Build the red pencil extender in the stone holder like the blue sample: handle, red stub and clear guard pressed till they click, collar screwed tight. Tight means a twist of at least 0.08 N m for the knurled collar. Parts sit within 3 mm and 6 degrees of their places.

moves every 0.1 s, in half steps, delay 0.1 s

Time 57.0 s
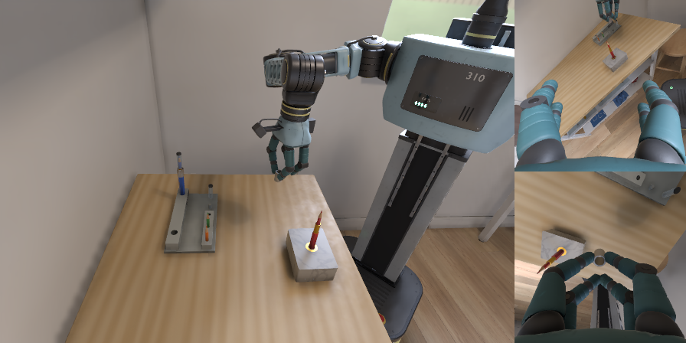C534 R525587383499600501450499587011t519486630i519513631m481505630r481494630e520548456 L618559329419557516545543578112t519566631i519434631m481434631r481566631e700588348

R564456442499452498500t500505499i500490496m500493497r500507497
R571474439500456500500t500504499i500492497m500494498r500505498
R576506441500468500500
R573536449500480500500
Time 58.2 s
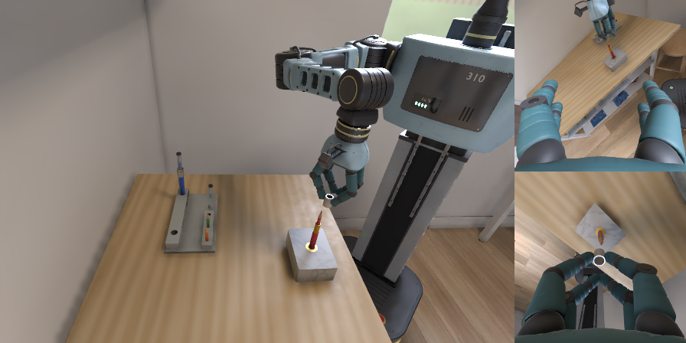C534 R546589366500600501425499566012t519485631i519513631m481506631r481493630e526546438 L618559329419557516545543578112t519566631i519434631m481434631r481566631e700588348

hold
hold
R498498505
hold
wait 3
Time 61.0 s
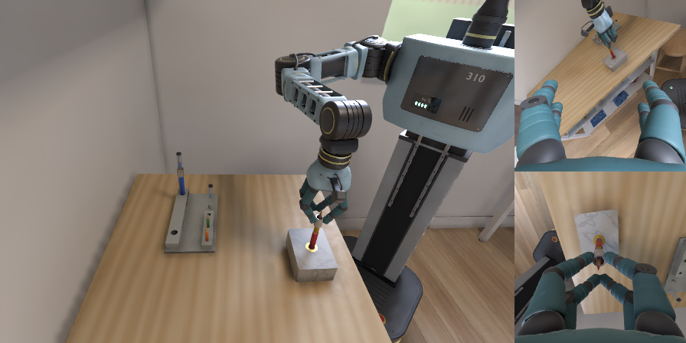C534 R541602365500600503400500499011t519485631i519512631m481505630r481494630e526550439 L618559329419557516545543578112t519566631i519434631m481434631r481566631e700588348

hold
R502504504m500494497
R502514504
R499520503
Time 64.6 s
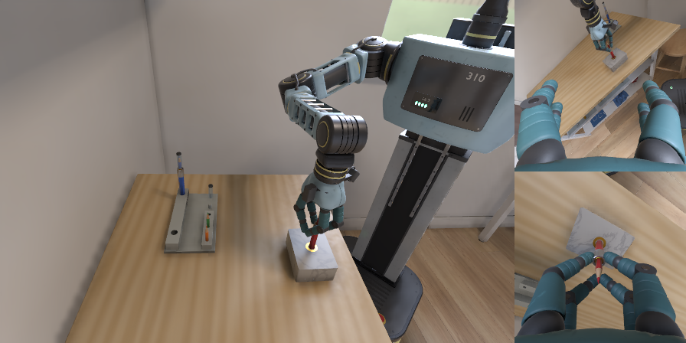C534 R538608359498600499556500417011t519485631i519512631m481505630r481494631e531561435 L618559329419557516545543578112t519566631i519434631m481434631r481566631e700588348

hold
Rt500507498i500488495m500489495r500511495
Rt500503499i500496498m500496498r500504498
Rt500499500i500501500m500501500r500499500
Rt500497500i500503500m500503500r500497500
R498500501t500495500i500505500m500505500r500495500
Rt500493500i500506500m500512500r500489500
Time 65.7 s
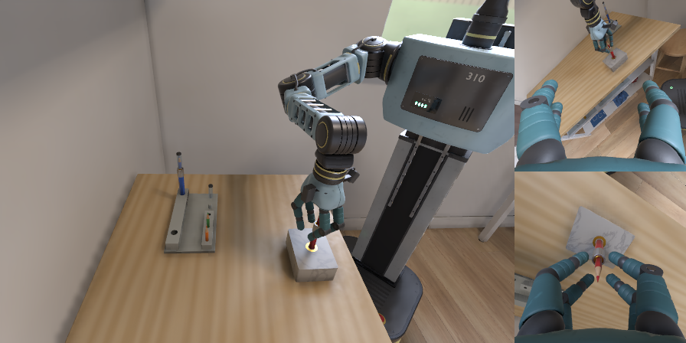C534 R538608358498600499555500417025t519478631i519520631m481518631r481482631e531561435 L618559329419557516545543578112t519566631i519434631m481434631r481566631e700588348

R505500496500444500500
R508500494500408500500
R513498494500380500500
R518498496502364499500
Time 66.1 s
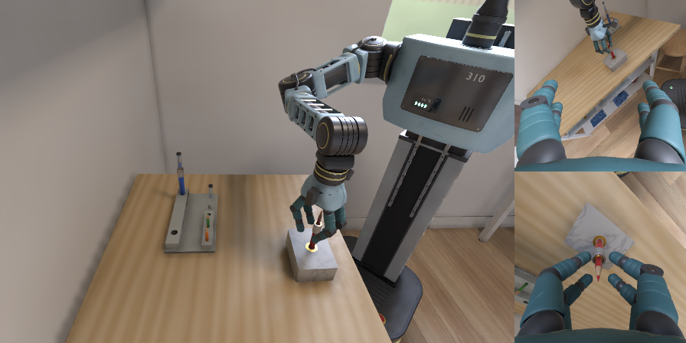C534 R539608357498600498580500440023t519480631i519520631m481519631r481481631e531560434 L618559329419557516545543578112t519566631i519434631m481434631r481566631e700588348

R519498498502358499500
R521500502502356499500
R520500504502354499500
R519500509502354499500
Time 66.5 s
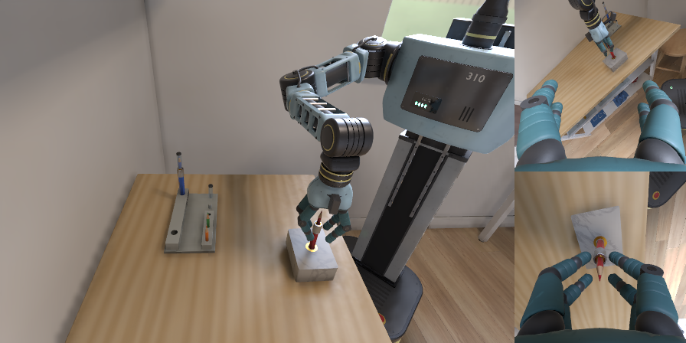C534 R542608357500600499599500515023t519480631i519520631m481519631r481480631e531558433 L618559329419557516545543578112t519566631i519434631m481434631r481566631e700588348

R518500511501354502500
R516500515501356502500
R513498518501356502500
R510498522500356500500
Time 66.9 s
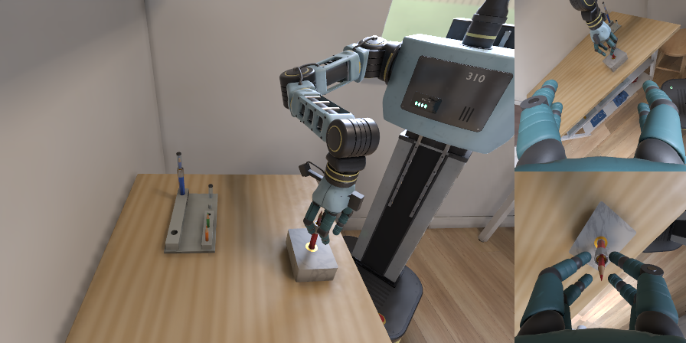C534 R545608358500600500557500582023t519480631i519520631m481520631r481480631e530556434 L618559329419557516545543578112t519566631i519434631m481434631r481566631e700588348

R505498526500354500500
R501500526500354500500
R496498526500354500500
R491500524500354500500
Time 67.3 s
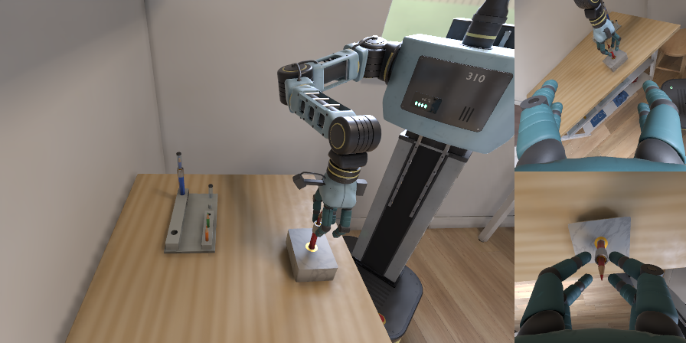C534 R545608362500600500479500598023t519480631i519520631m481520631r481480631e528554437 L618559329419557516545543578112t519566631i519434631m481434631r481566631e700588348

R488500521500354500500
R484500518500356500500
R481498515500356500500
R478498510500356500500
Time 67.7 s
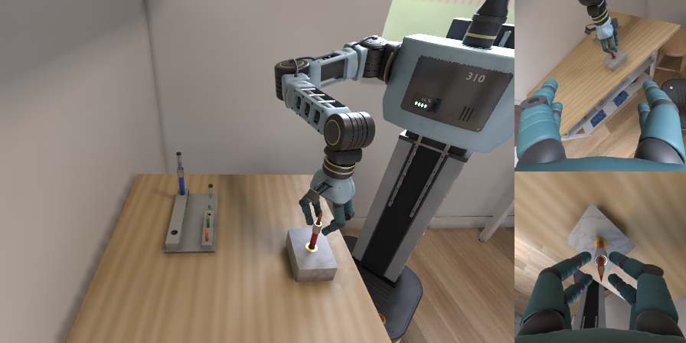C534 R544608365500600500414500551023t519480631i519520631m481520631r481480631e526553440 L618559329419557516545543578112t519566631i519434631m481434631r481566631e700588348

R476498506500354500500
R477498502501354502500
R479498498501358502500
R482498495500376500500
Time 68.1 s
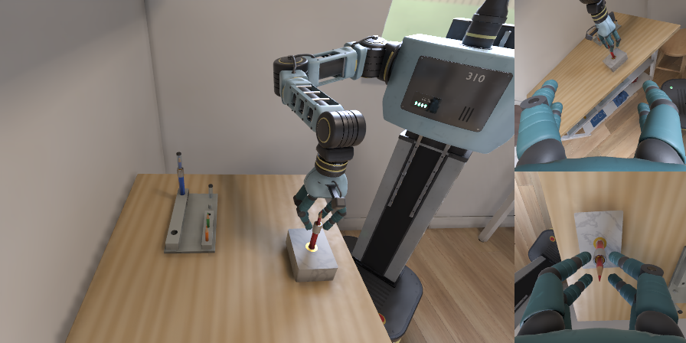C534 R540608365500600500404500472023t519480631i519520631m481520631r481480631e525551441 L618559329419557516545543578112t519566631i519434631m481434631r481566631e700588348

R489498494500402500500t500505500i500495500m500496500r500505500
R492500497500438500500
Ri500495500m500496500
Rt499500500i500495500m500496500r500505500
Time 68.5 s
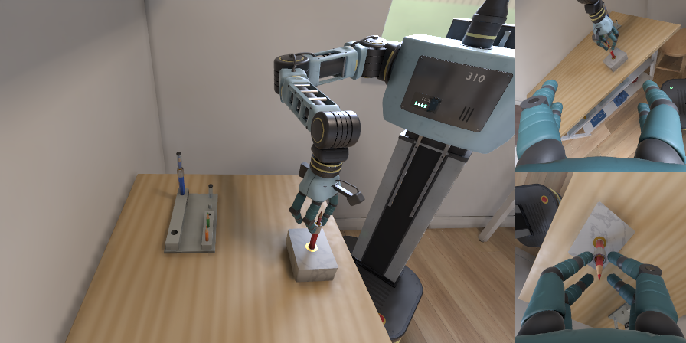C534 R538608364500600500431500428016t519484631i519516631m481517631r481484631e525550440 L618559329419557516545543578112t519566631i519434631m481434631r481566631e700588348

Rt500499500i500499500m500496500r500505500
Rm500496500r500505500
Ri500501500m500496500r500505500
Rm500496500r500505500
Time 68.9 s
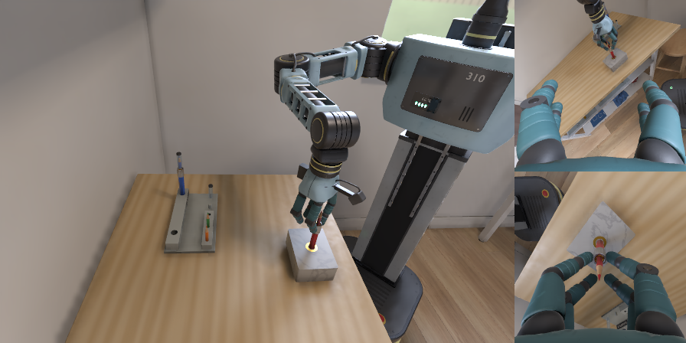C534 R538608364500600500433500426016t519483631i519515631m481512631r481489631e525550440 L618559329419557516545543578112t519566631i519434631m481434631r481566631e700588348

Rm500496500r500505500
Rm500496500r500505500
Rm500496500
Rm500495500
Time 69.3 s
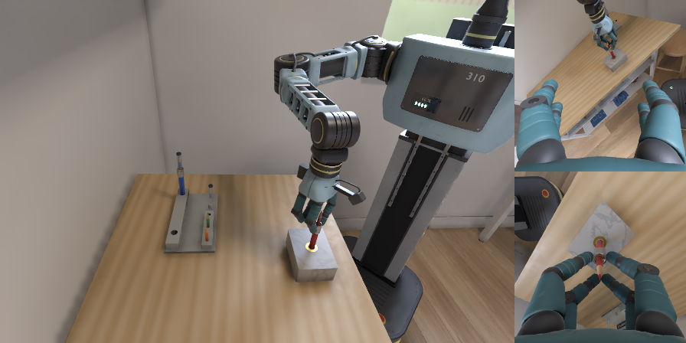C534 R538608364500600500432500426017t519483631i519516631m481508632r481494632e525550440 L618559329419557516545543578112t519566631i519434631m481434631r481566631e700588348

Rt500505498i500492497m500494497r500506497
Rt500505500i500494500m500496500r500502500
Rt500501500i500499499m500498499r500502499
R501498502t500503499i500494498m500492497r500508497
Rt500507497i500487494m500486493r500514493
Rt500510496i500483493m500483491r500518491
R501498502500504500500r500517491
R504498505500528500500t500510496m500483491r500517491
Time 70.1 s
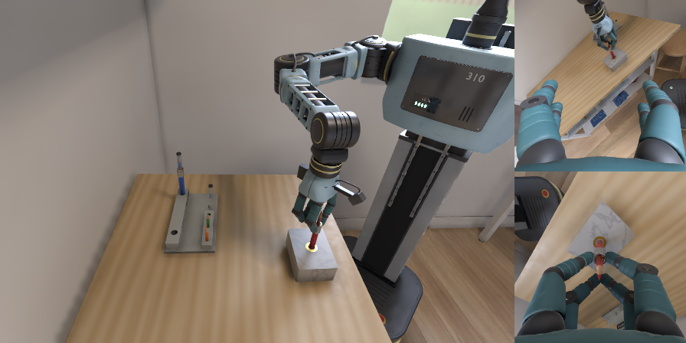C534 R538608364500600500432500427012t519485631i519513631m481506631r481495631e525550440 L618559329419557516545543578112t519566631i519434631m481434631r481566631e700588348

R508498507500556500500
R513498509500592500500
R518498510500618500500
R521498508498636501500
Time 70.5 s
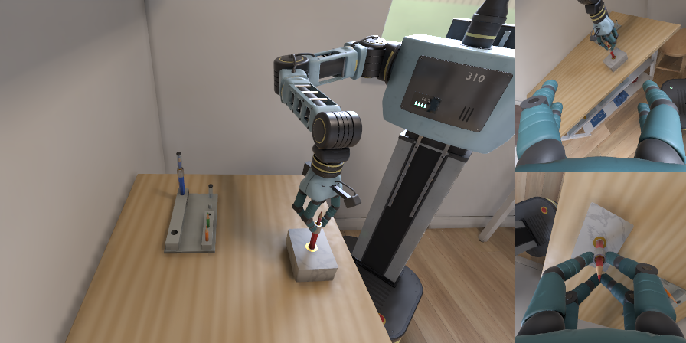C534 R539608365500600500408500461012t519485630i519513631m481506631r481495631e525551440 L618559329419557516545543578112t519566631i519434631m481434631r481566631e700588348

R523498503498642501500
R523498498498646501500
R524498494499646498500
R521498488499646498500
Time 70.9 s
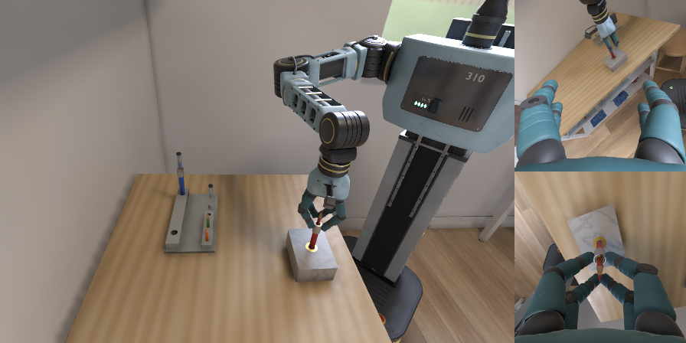C534 R543608365500600500408500540012t519486630i519514631m481506631r481495631e526552440 L618559329419557516545543578112t519566631i519434631m481434631r481566631e700588348

R518498485500646500500
R514498483500646500500
R511498480498646501500
R505500478498646501500
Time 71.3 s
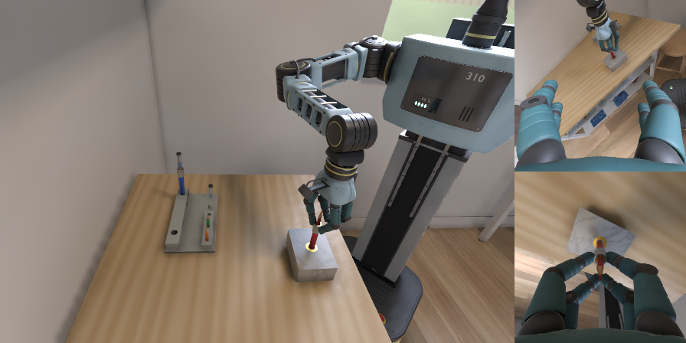C534 R545608363500600500466500594012t519486630i519514631m481506631r481495631e528554437 L618559329419557516545543578112t519566631i519434631m481434631r481566631e700588348

R500500476498646501500
R495498478500644500500
R490498478500644500500
R485498482500646500500
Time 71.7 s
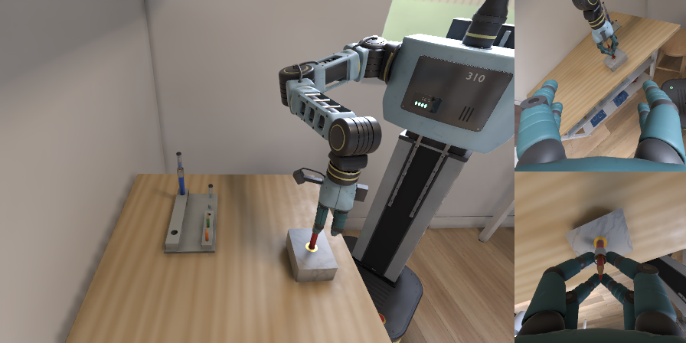C534 R545608359500600500545499589012t519486630i519514631m481506631r481495631e530556434 L618559329419557516545543578112t519566631i519434631m481434631r481566631e700588348

R482500484499646503500
R480498489499646503500e511516491
R477498493498646501500
R475498498498646501500
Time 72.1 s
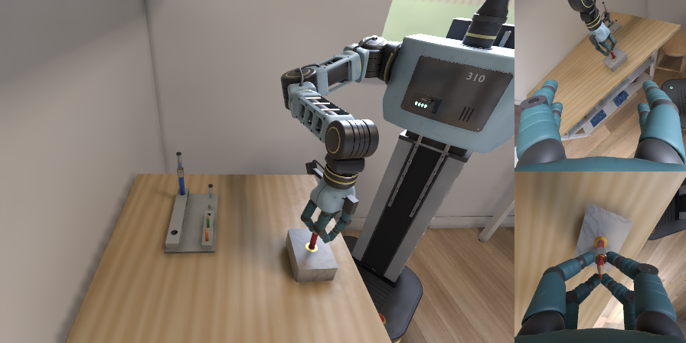C534 R542608357500600500596500527012t519486630i519514631m481506631r481495631e532558432 L618559329419557516545543578112t519566631i519434631m481434631r481566631e700588348

R475500503500646500500t500508497i500482492
R477498508500644500500
R479498512500642500500
R482500515500622500500
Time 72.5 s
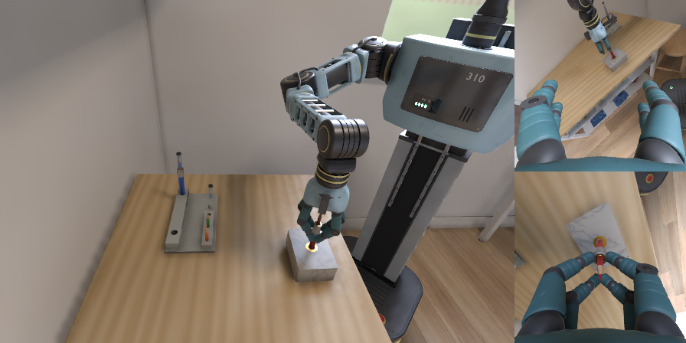C534 R539608357500600500586500449012t519486630i519514631m481506631r481495631e532560433 L618559329419557516545543578112t519566631i519434631m481434631r481566631e700588348

R486498513500598500500
R492498510501562502500
hold
hold
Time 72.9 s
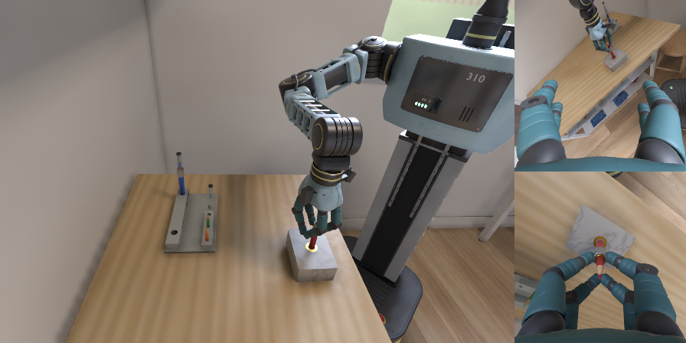C534 R537608358500600500556500417012t519486630i519514631m481506631r481495631e531561435 L618559329419557516545543578112t519566631i519434631m481434631r481566631e700588348

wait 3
Rt500504499i500491497m500491496r500509496
Rt500499500i500499500m500499500r500499500
Rt500498500i500502500m500502500r500498500
Rt500496500i500504500m500504500r500496500
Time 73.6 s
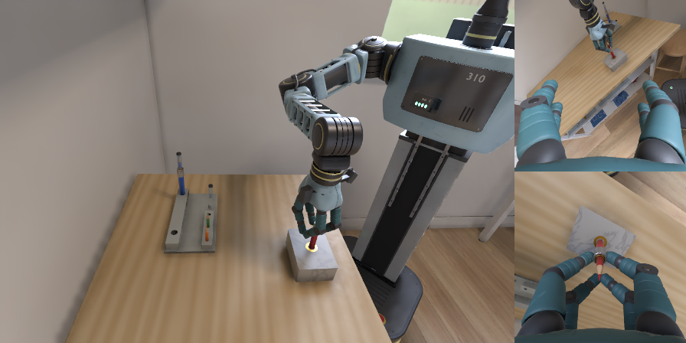C534 R537608359500600500555501416015t519484631i519515632m481507632r481493632e531561435 L618559329419557516545543578112t519566631i519434631m481434631r481566631e700588348

Rt500493500i500507499m500512499r500489499
Rt500495500i500507499r500488499
Rt500499501i500502500m500509500
Rt500502500i500499500
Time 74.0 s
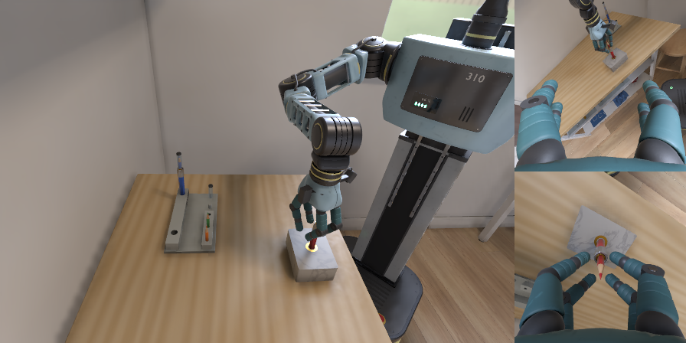C534 R537608359500600500555501417027t519479631i519522631m481518631r481483631e531561435 L618559329419557516545543578112t519566631i519434631m481434631r481566631e700588348

R503500501499484498500
R505500498499456498500
R510500493500420500500
R513498490500388500500
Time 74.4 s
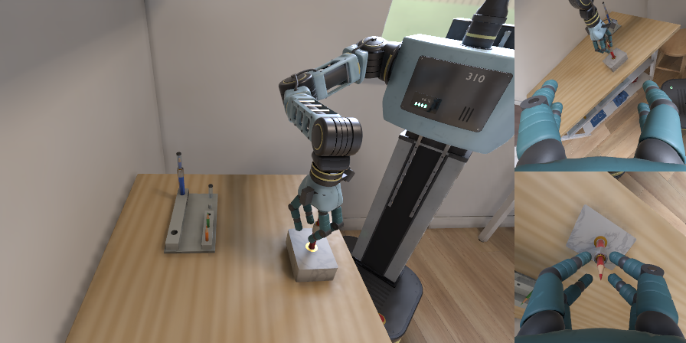C534 R538608358500600500571500429023t519481631i519520631m481519631r481481631e531560434 L618559329419557516545543578112t519566631i519434631m481434631r481566631e700588348

R518498492498364501500
R522498495500352500500
R524500500500348500500
R523498503500348500500
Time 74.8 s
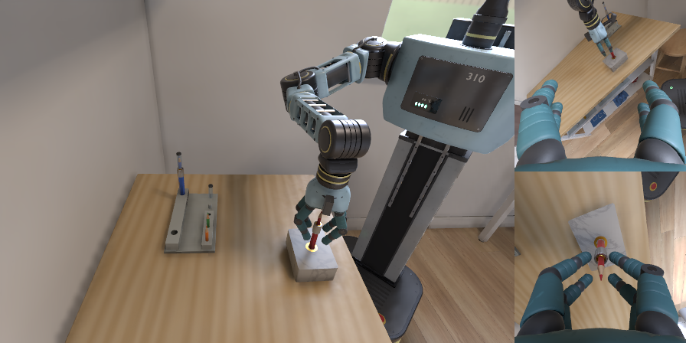C534 R541608356500600500600500500023t519481631i519520631m481519631r481481631e532558432 L618559329419557516545543578112t519566631i519434631m481434631r481566631e700588348

R524498509500346500500
R522498514500346500500
R517498519500346500500
R513498523500346500500
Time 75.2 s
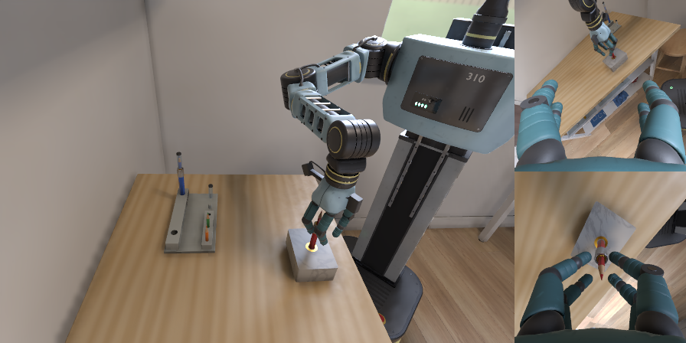C534 R544608358499600500565500576023t519481631i519520631m481519631r481481631e531556433 L618559329419557516545543578112t519566631i519434631m481434631r481566631e700588348

R509500524500346500500
R505500526502346499500
R499500527502346499500
R495498527502346499500
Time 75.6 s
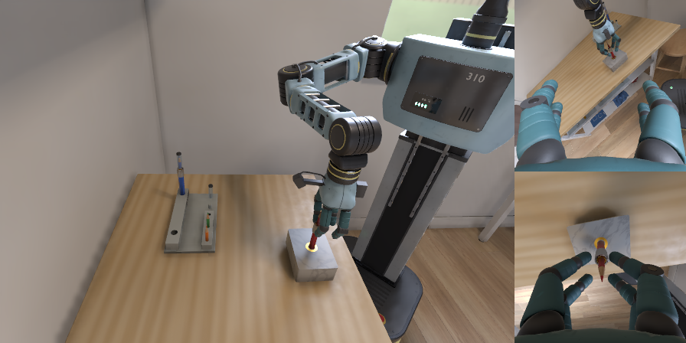C534 R546608361499600500484500599023t519481631i519520631m481519631r481481631e528555436 L618559329419557516545543578112t519566631i519434631m481434631r481566631e700588348

R489498525500348500500
R486498522500348500500
R481498517500346500500
R480500514502346499500
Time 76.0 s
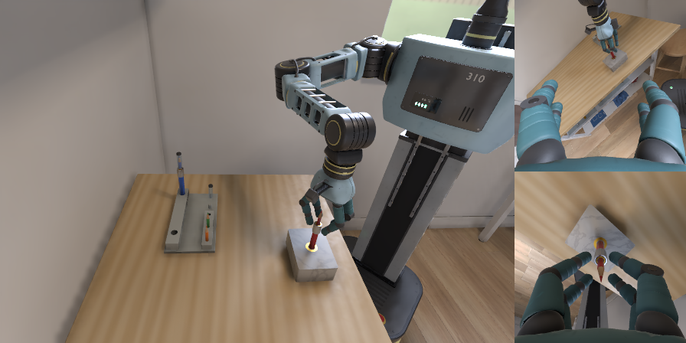C534 R543608365499600500415499552023t519481631i519520631m481519631r481481631e526553440 L618559329419557516545543578112t519566631i519434631m481434631r481566631e700588348

R477500508502346499500
R477500504500346500500
R475498498500346500500
R478498495500346500500
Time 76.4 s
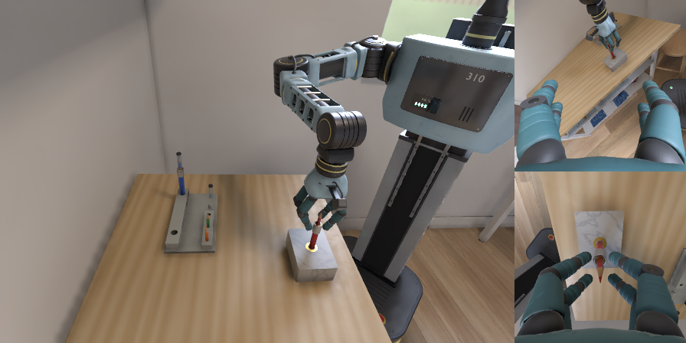C534 R540608365500600500405500469023t519481631i519520631m481519631r481481631e525551441 L618559329419557516545543578112t519566631i519434631m481434631r481566631e700588348

R481498491500360500500
R487498491500382500500
R492498493500416500500t500504500i500495500m500495500r500504500
R496500495500452500500
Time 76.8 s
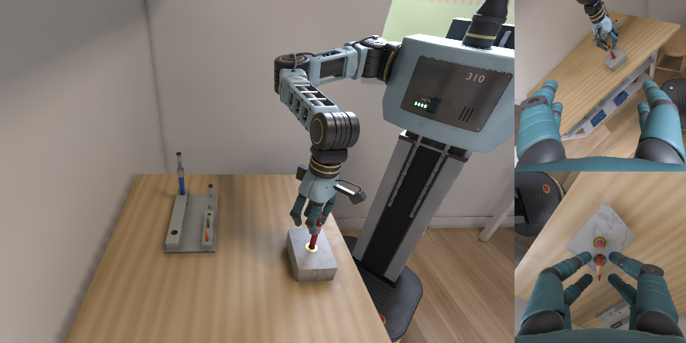C534 R537608364500600500448500415021t519481631i519519631m481519631r481481631e526550440 L618559329419557516545543578112t519566631i519434631m481434631r481566631e700588348

Rt500504500m500494500r500504500
Rt500504500i500495500m500494500r500504500
Rt500499500i500495500m500494500r500504500
Ri500501500m500494500r500504500
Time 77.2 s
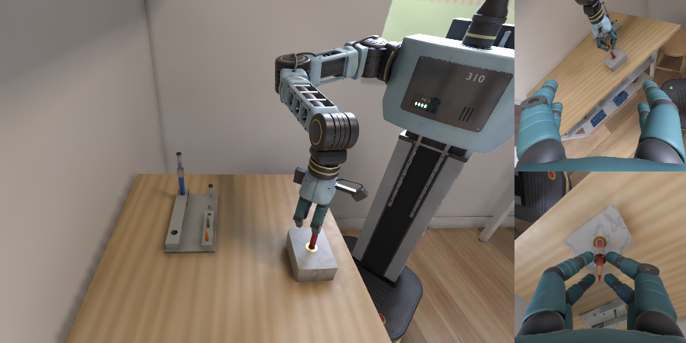C534 R537608363500600500456500410014t519484631i519515631m481512631r481486631e526550439 L618559329419557516545543578112t519566631i519434631m481434631r481566631e700588348

Ri500501500m500494500r500504501
Rm500494500r500504501
Rr500505500
Rr500506500
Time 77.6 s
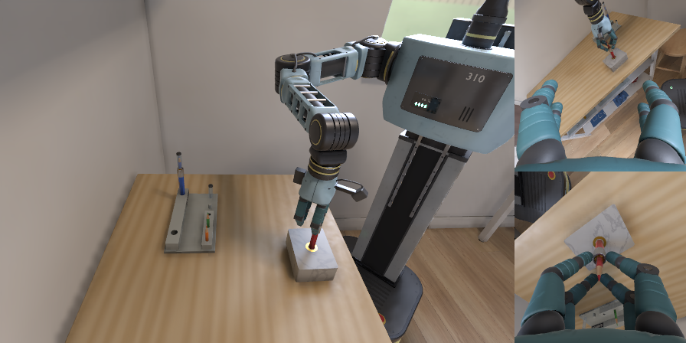C534 R537608363500600500456500410017t519483631i519516631m481505632r481491632e526550439 L618559329419557516545543578112t519566631i519434631m481434631r481566631e700588348

Rt500502499i500495498m500496498r500504498
Rt500507498i500489496m500490495r500510495
Rt500511496i500483493m500484491r500515491
Rt500511496i500484493m500484491r500516491
R502498505500514500500r500515492
R504498509500542500500
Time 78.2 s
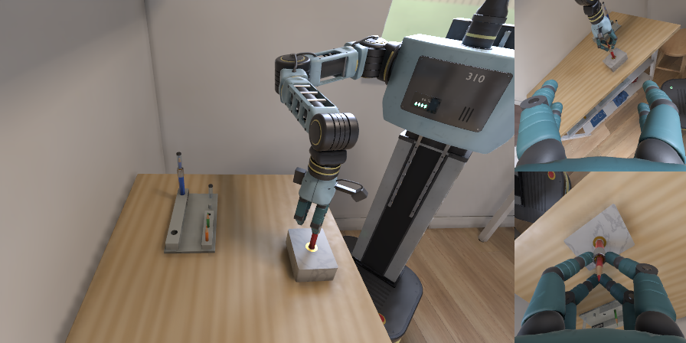C534 R537608363500600500454500411012t519485630i519513631m481504631r481493630e526550439 L618559329419557516545543578112t519566631i519434631m481434631r481566631e700588348

R508498514500578500500
R514498516500614500500
R519498513500636500500
R523498512498648501500
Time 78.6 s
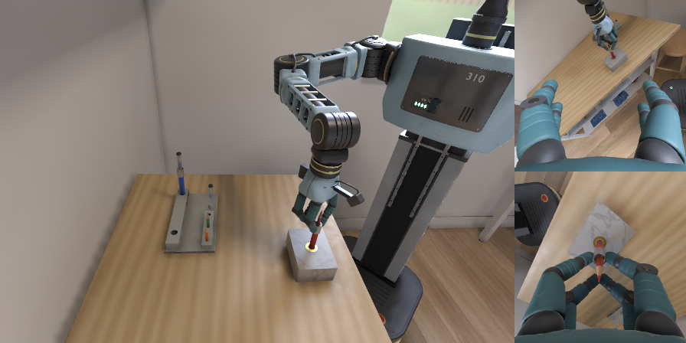C534 R539608365500600500415500447012t519485630i519513631m481504631r481493630e525551440 L618559329419557516545543578112t519566631i519434631m481434631r481566631e700588348

R525498506498652501500
R525498502498654501500
R524498496499654498500
R524498489499654498500
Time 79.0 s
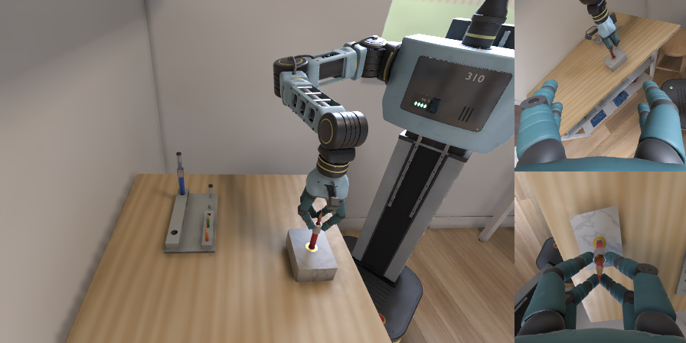C534 R542608366500600500404499530012t519485630i519513631m481504631r481493630e526552440 L618559329419557516545543578112t519566631i519434631m481434631r481566631e700588348

R519498485499654498500
R516498482498654501500
R512498479498654501500
R507498477500654500500
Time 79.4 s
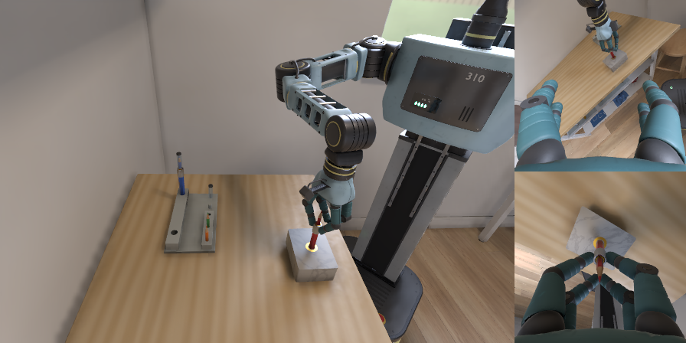C534 R545608363500600500461500592012t519486630i519514631m481504631r481493630e528554437 L618559329419557516545543578112t519566631i519434631m481434631r481566631e700588348

R500498476500654500500
R496498476500654500500
R490498478498654501500
R485498481499654503500
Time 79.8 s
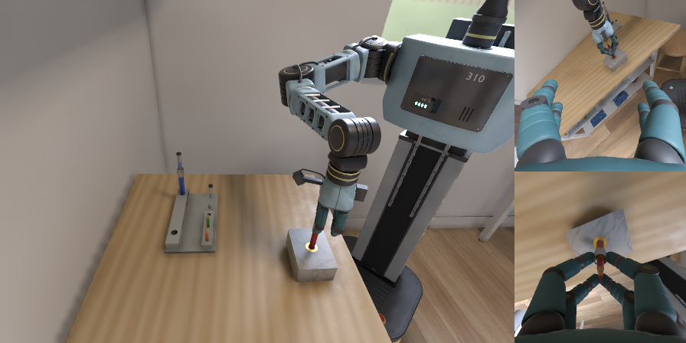C534 R545608359500600500545500590012t519486630i519514631m481504631r481493630e530556434 L618559329419557516545543578112t519566631i519434631m481434631r481566631e700588348

R480498485499654503500t500507497i500483493
R477498488500654500500
R475498494498654501500
R473498499498654501500
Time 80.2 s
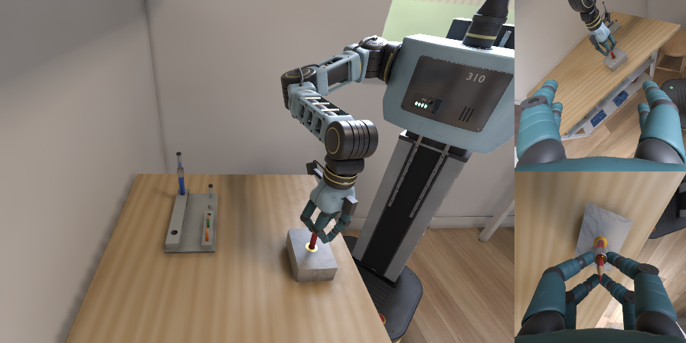C534 R542609357500600500597500524012t519486630i519514631m481504631r481493630e531557432 L618559329419557516545543578112t519566631i519434631m481434631r481566631e700588348

R474498505500654500500
R476498509500654500500e502518505
R478498514500642500500
R482498515500618500500
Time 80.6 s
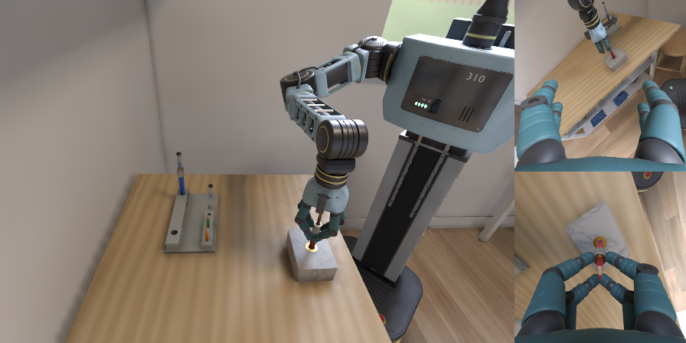C534 R538609357500600500582500443012t519485630i519514631m481504631r481493630e531560434 L618559329419557516545543578112t519566631i519434631m481434631r481566631e700588348

R489498514500584500500
R493498510501548502500
hold
R499498503500506500500
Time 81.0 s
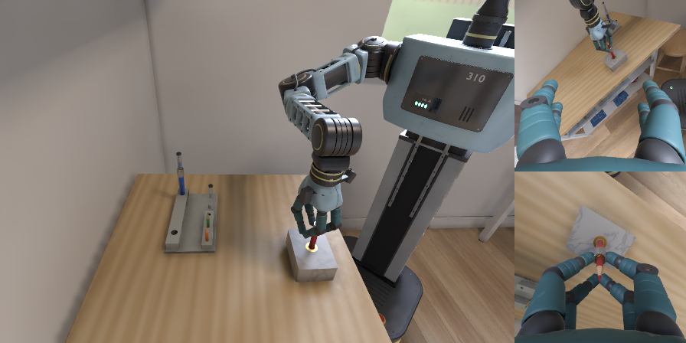C534 R537609358500600500555500417012t519486630i519514631m481504631r481493630e531561435 L618559329419557516545543578112t519566631i519434631m481434631r481566631e700588348

R499498503
hold
Rt500506498i500487495m500488494r500511495
Rt500502499i500496498m500496498r500504498
Rt500499500i500501500m500501500r500499500
Rt500497500i500503500m500503500r500497500
Rt500495500i500505500m500505500r500495500
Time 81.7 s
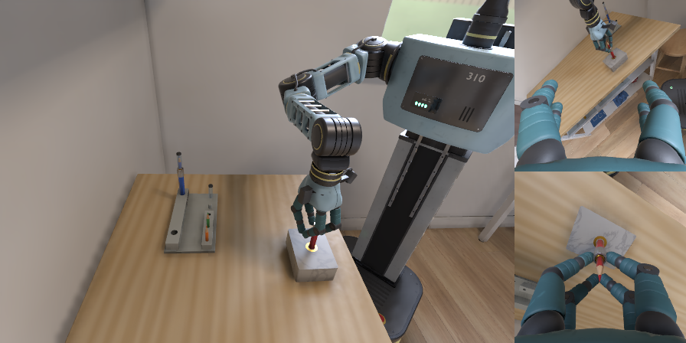C534 R537608359500600500555500417016t519484630i519516631m481506631r481491631e531561435 L618559329419557516545543578112t519566631i519434631m481434631r481566631e700588348

Rt500494501i500505500m500513500r500490500
Rt500498501
Ri500501500r500493500
R501498502500496500500m500505500
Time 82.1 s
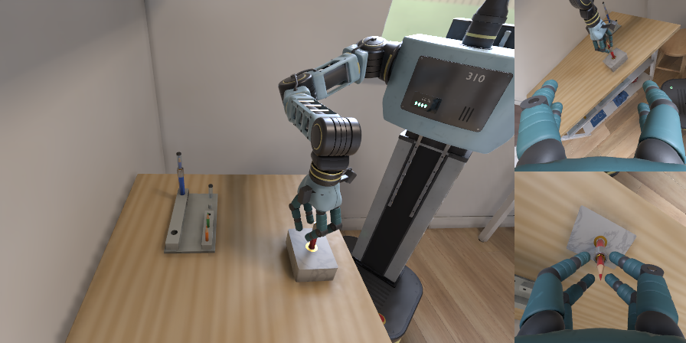C534 R537608359500600500555500417024t519480631i519520631m481517631r481482631e531561435 L618559329419557516545543578112t519566631i519434631m481434631r481566631e700588348

R504498498500472500500
R506500495500440500500
R512500492500402500500
R516500491500374500500
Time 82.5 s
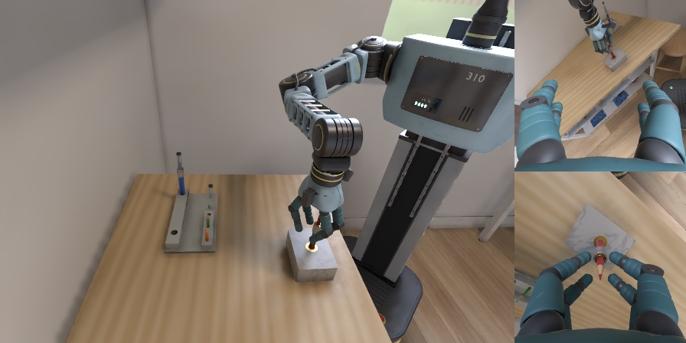C534 R538609358500600500576500435023t519480631i519520631m481519631r481481631e531560434 L618559329419557516545543578112t519566631i519434631m481434631r481566631e700588348

R521498493500356500500
R523498498500348500500
R525498502500346500500
R523498507500346500500
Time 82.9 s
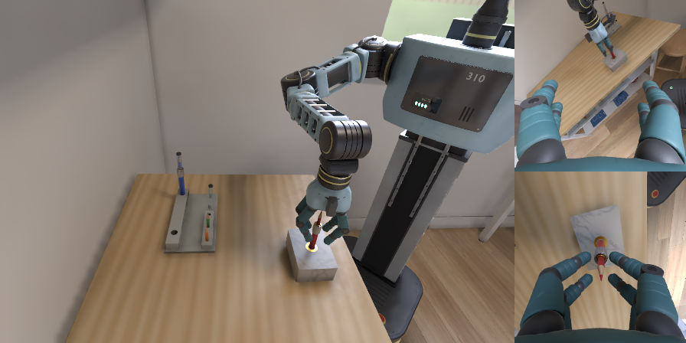C534 R541609356500600500599500511023t519480631i519520631m481520631r481481631e532558432 L618559329419557516545543578112t519566631i519434631m481434631r481566631e700588348

R523498512500346500500
R519500518500346500500
R516498521499346498500
R511498524500346500500
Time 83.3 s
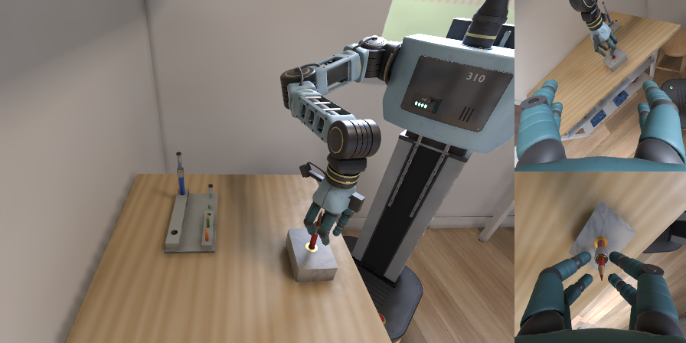C534 R545609358499600500556500583023t519480631i519520631m481520631r481481631e530556434 L618559329419557516545543578112t519566631i519434631m481434631r481566631e700588348

R507498525500346500500
R501500526500346500500
R496500526500346500500
R492498526502346499500
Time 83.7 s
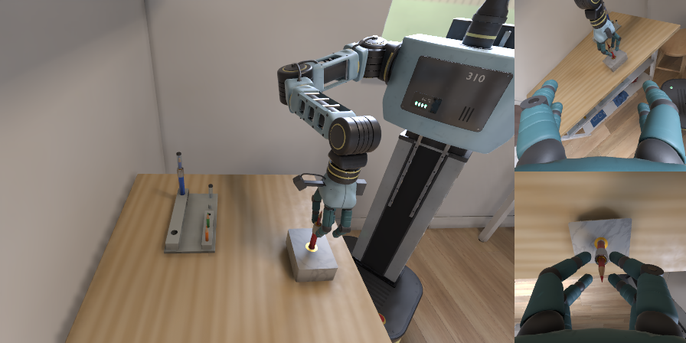C534 R545608362499600500473500596023t519480631i519520631m481520631r481481631e528554437 L618559329419557516545543578112t519566631i519434631m481434631r481566631e700588348

R488498523502346499500
R483498521502346499500
R481500515500346500500
R476500511500346500500
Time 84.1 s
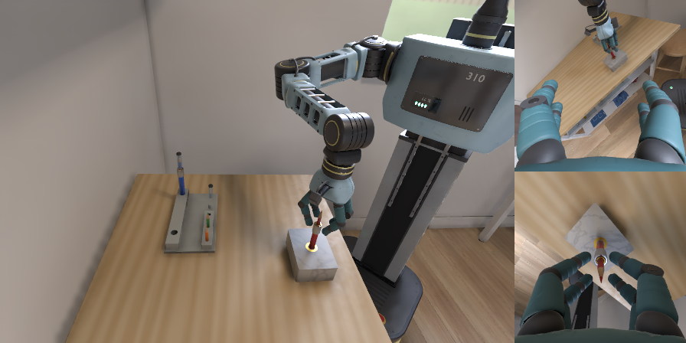C534 R543608365500600500409500541023t519480631i519520631m481520631r481481631e526553440 L618559329419557516545543578112t519566631i519434631m481434631r481566631e700588348

R476498504500346500500
R476498500500346500500
R479498497500346500500
R481498491500350500500
